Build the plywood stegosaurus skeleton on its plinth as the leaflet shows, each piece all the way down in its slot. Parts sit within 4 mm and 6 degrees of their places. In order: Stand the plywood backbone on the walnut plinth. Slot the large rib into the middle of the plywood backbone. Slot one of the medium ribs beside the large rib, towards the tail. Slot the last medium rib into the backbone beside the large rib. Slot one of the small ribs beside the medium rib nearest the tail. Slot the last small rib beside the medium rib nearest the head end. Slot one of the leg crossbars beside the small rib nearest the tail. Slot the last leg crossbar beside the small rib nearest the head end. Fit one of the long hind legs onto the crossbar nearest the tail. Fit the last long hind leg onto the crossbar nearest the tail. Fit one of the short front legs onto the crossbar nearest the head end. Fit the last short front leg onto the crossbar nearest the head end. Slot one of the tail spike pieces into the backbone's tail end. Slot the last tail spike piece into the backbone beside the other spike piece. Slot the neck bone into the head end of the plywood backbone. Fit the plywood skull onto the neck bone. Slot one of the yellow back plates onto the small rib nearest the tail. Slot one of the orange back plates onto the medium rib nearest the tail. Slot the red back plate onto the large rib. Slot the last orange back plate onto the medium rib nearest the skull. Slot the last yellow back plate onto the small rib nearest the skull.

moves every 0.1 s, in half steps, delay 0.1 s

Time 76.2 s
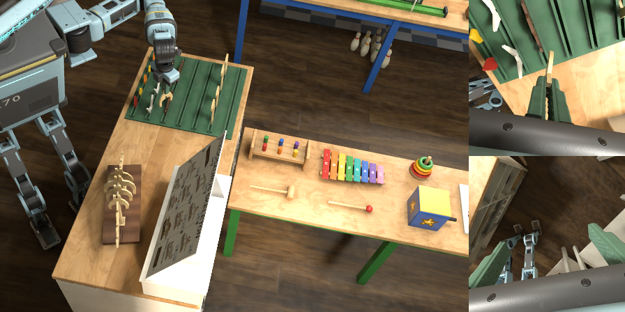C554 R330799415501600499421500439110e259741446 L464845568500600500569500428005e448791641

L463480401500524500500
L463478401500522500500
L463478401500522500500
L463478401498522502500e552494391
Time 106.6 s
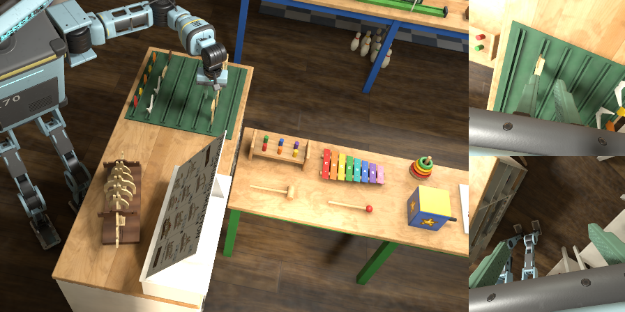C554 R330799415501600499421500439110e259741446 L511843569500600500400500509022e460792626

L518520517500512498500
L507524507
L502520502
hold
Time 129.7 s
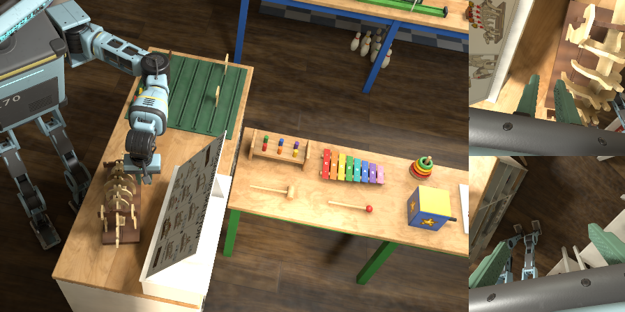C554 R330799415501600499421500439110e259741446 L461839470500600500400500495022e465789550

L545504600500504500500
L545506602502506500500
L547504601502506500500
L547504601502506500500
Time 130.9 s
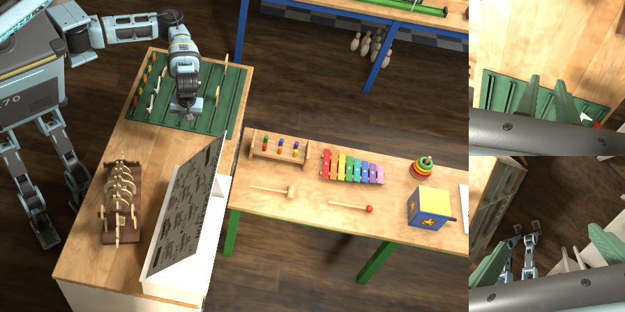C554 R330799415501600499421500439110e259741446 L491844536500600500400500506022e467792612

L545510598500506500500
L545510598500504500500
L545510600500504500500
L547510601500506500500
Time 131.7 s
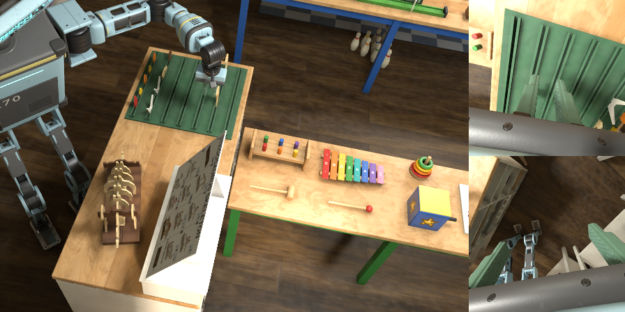C554 R330799415501600499421500439110e259741446 L511848581500600500401500514022e454792634

L533512574500504500500e489506517
L524516552
L515520531
L506524513
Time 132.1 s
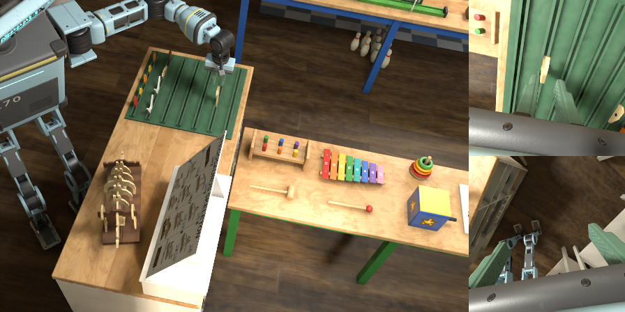C554 R330799415500600499421500439110e259742446 L517851595500600499401500516022e452793636

L502522502
L500512500
hold
hold
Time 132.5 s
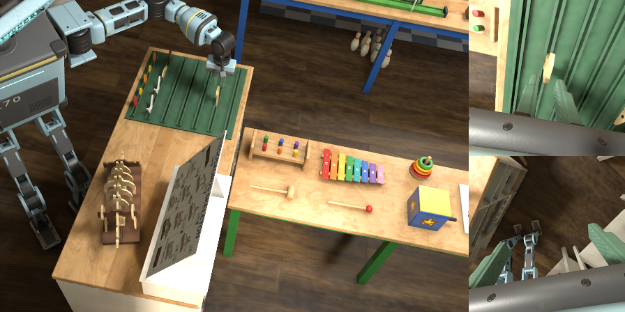C554 R330799415501600499421500439110e259742446 L518855596500600500401500516022e452793636

hold
L500510500
L498522500
L498530500500502500500
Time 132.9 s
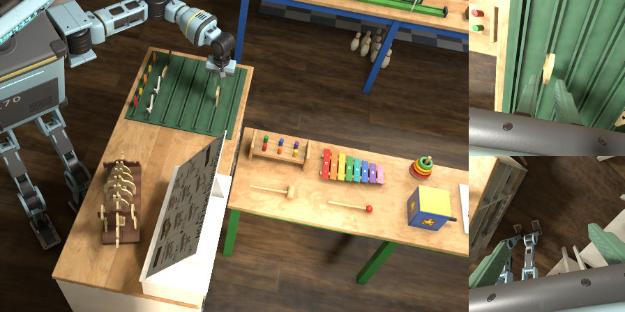C554 R330799415501600499421500439110e259742446 L518857596500600500401500516022e453793636

L500532500
L500530500
L500524500
L500512500
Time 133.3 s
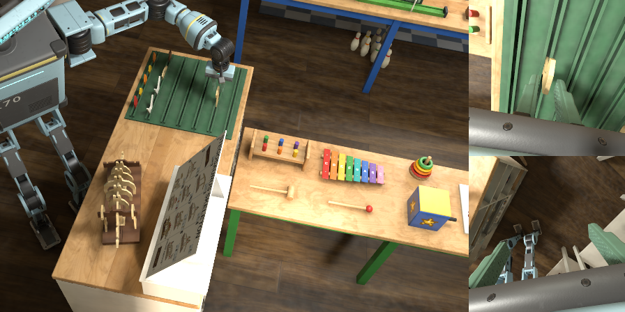C554 R330799415500600499421500439110e259742446 L518863596500600500401500517022e453793635

hold
L500500502
L500500502500500500478
hold
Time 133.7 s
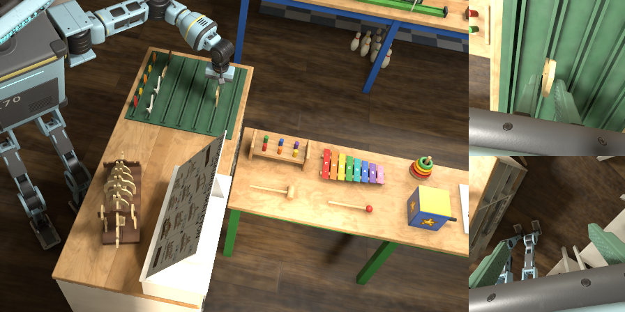C554 R330799415501600499421500439110e259742446 L518864596500600500401500517017e453793635

hold
hold
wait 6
L498500500
hold
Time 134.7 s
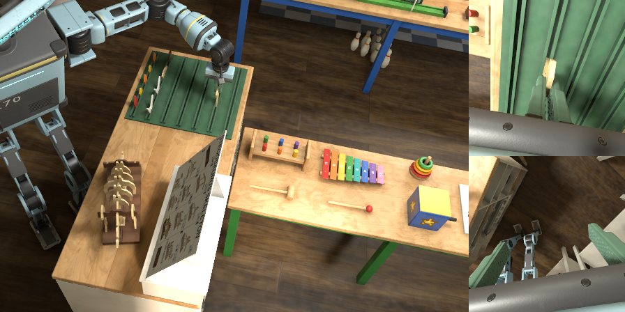C554 R330799415500600499421500439110e259742446 L518864596500600500401500517005e453793635

hold
L498484500
L498468498
L490462488500498500500
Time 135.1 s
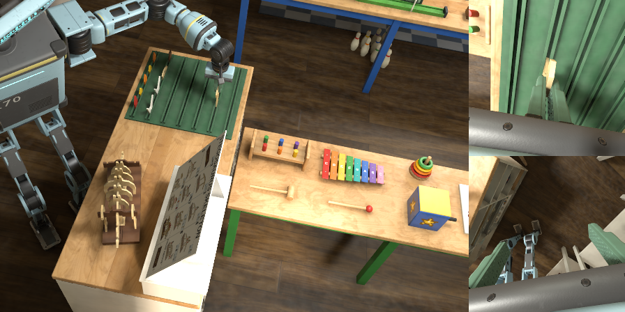C554 R330799415500600499421500439110e259742446 L518862596501600500401501517005e453793636

L475464476
L455468454502496500500
L435472435502494502500
Re500500498 L425474423500494502500e497504504
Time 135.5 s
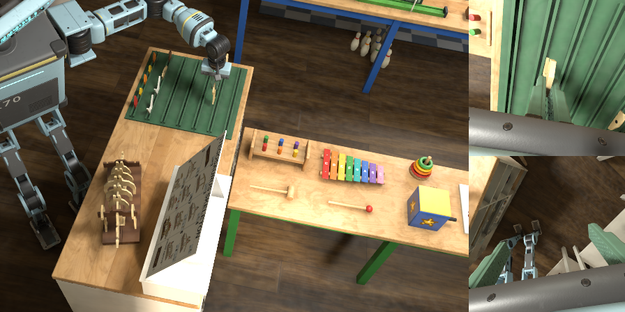C554 R330799415500600499421500439110e259742446 L510854588501600500401501515005e451792637

L423474423498494500500e502506498
L423474423498494500500
L423478423500494502500
L423478421500494502500
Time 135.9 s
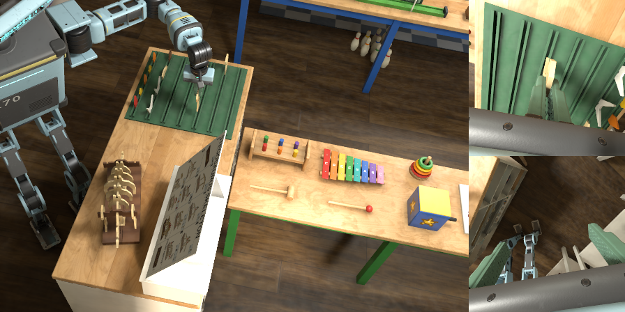C554 R330799415500600499421500439110e259742446 L493849572501600500401501510005e452792636

L423476421500494502500
L423476421500494500500
L423478423500494500500
L423478423500494502500
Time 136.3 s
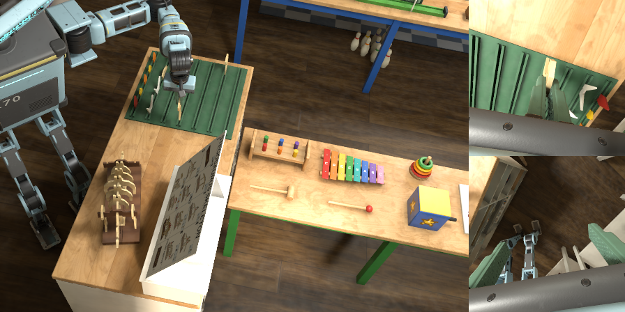C554 R330799415500600499421500439110e259742446 L476843554501600500400501505005e459792627

L425476423500494502500e538492437
L425476423498494500500e536488427
L425476423498494500500e533486416
L423478423500494502500e533488408
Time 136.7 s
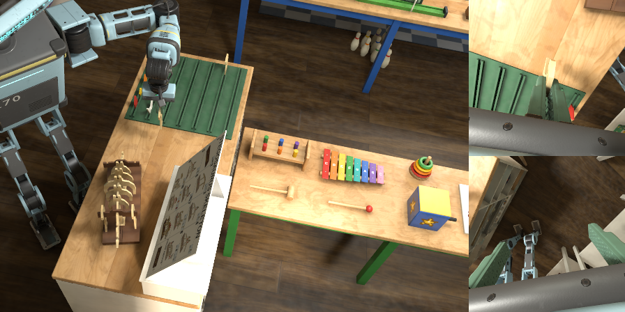C554 R330799415500600499421500439110e259742446 L460838537501600500400501501005e467790611

L423476423500494500500e528484399
L425478423500494500500e521484392
L425474421498494500500e513480391
L423476423498494502500e504480387
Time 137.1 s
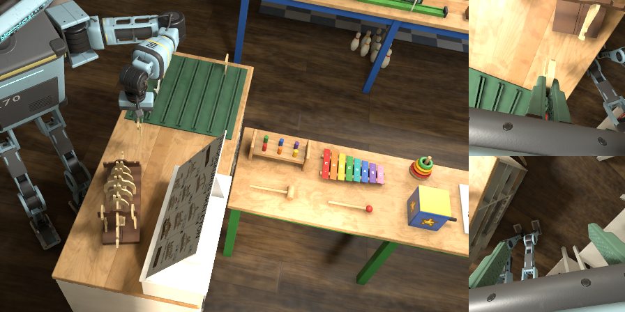C554 R330799415500600499421500439110e259742446 L443833520501600500400501496005e472786588

L425478423500494502500e496482386
L428480428500494500500e489480393
L436482433498494500500e482478406
L450496447
